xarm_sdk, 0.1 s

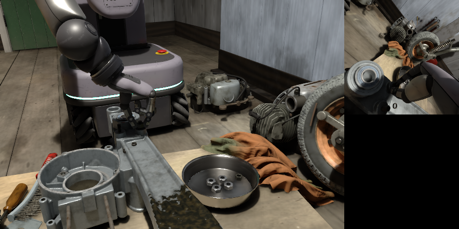R 539 -55 209, 0 0 -100, 12 99 0, 3, tips 14 28 104, 13 49 106, 6 37 55, -9 35 48. Camera 1096 -178 465, -87 30 -39, 34 94 -4
arm.set_servo_cartesian([538.9, -55.4, 208.9, 180.0, 0.2, 172.9])
arm.set_gripper_position(33)
arm.move_thumb(14.1, 27.6, 104.3)
arm.move_index(13.1, 49.4, 105.7)
arm.move_middle(5.6, 37.2, 54.6)
arm.move_ring(-8.7, 35.5, 48.0)

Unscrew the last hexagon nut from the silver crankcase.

arm.set_servo_cartesian([538.2, -56.0, 209.0, 179.9, 0.2, 190.4])
arm.set_gripper_position(2)
arm.move_thumb(12.1, 32.6, 102.3)
arm.move_index(14.1, 43.4, 103.7)
arm.move_middle(5.5, 37.2, 54.5)
arm.move_ring(-9.0, 35.7, 47.7)
